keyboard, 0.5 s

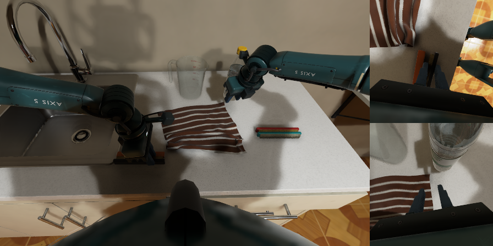R 177 422 506, -11 92 38, 95 -2 32, 33. L -98 442 264, 17 99 0, 0 0 -100, 18. Base. Head 0 48. Camera 1403, 0 74 67, 100 0 0

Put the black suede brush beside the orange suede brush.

R> a25 f17 w17 i1 e8 j1 L> a3 f19 s2 x4
